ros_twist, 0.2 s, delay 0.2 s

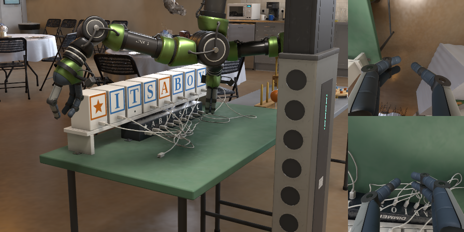R 313 -148 893, 3 13 -99, -47 88 10, 22, tips 0 -20 146, 12 19 147, -12 18 147. L 379 589 1023, 26 0 -97, 0 100 -1, 21, tips 0 19 146, 12 -19 146, -12 -19 146. Base. Camera -579 1534 1328, 52 -82 -24, -85 -53 -1

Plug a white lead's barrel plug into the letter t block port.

right_twist: {linear: {x: -0.040, y: 0.231, z: 0.007}, angular: {x: -0.05, y: -0.07, z: 0.72}}
right_gripper: {position: 0.022}
right_thumb: {thumb_x: 0.000, thumb_y: 0.000, thumb_z: 0.000}
right_index: {index_x: 0.000, index_y: 0.000, index_z: 0.000}
right_middle: {middle_x: 0.000, middle_y: 0.000, middle_z: 0.000}
left_twist: {linear: {x: 0.000, y: 0.000, z: 0.000}, angular: {x: 0.00, y: 0.00, z: 0.00}}
left_gripper: {position: 0.021}
left_thumb: {thumb_x: 0.000, thumb_y: 0.000, thumb_z: 0.000}
left_index: {index_x: 0.000, index_y: 0.000, index_z: 0.000}
left_middle: {middle_x: 0.000, middle_y: 0.000, middle_z: 0.000}
cmd_vel: {linear: {x: 0.000, y: 0.000}, angular: {z: 0.00}}
